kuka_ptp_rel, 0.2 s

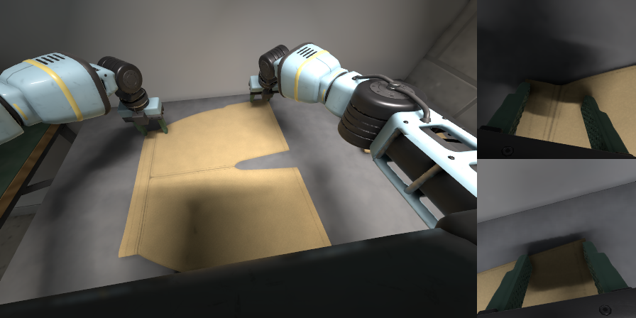R joints 114 11 -92 34 77 -58 28, 792 -190 821, 47 1 -88, -1 -100 -1, 60. L joints 123 24 -106 61 96 -73 36, 671 214 816, 9 1 -100, 0 -100 -1, 60. Torso joints 351. Base. Head -9 54. Camera 205 -11 1242, 58 -9 -81, -15 -99 0

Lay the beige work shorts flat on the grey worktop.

R: PTP_REL {A1 -0.24, A2 -0.21, A3 0.06, A4 -0.45, A5 -0.02, A6 0.22, A7 -0.23}
L: PTP_REL {A1 -0.26, A2 -0.12, A3 0.01, A4 -0.27, A5 -0.08, A6 0.15, A7 -0.11}
